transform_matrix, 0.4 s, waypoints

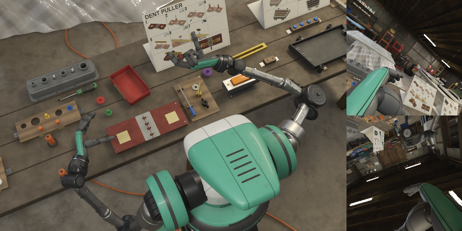R 492 -66 477, 79 34 51, -32 94 -13, 96, tips 15 -12 123, 24 105 124, 6 106 125, -10 40 66, -22 39 60. L 381 307 331, 29 -95 -14, -95 -27 -17, 96, tips 15 12 123, 21 -106 124, 4 -106 125, -13 -107 122, -28 -104 102. Base. Camera -242 297 1519, 42 -18 -89, -41 -91 0
right matrix: 0.517 -0.323 0.793 0.492 0.064 0.938 0.340 -0.066 -0.854 -0.125 0.505 0.477; gripper: 0.096; thumb: 0.015 -0.012 0.123; index: 0.024 0.105 0.124; middle: 0.006 0.106 0.125; ring: -0.010 0.040 0.066; little: -0.022 0.039 0.060
left matrix: -0.124 -0.948 0.294 0.381 -0.185 -0.269 -0.945 0.307 0.975 -0.172 -0.142 0.331; gripper: 0.096; thumb: 0.015 0.012 0.123; index: 0.021 -0.106 0.124; middle: 0.004 -0.106 0.125; ring: -0.013 -0.107 0.122; little: -0.028 -0.104 0.102
base: 0.000 0.000 0.000

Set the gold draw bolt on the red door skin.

right matrix: -0.067 -0.081 0.994 0.553 0.372 0.923 0.100 -0.127 -0.926 0.377 -0.032 0.397; index: 0.023 0.106 0.124; little: -0.021 0.039 0.061
left matrix: -0.126 -0.946 0.297 0.381 -0.184 -0.272 -0.945 0.306 0.975 -0.173 -0.140 0.331
base: 0.000 0.000 0.001
